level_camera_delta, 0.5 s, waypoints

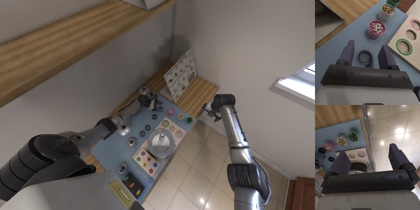R 335 632 266, 0 100 0, 77 0 -64, 94. L 26 796 404, 89 45 -8, -9 0 -100, 58. Base. Camera 1663, 0 88 47, 100 0 0

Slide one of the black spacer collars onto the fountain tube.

R500500500 L500530500500500500500 B500500500
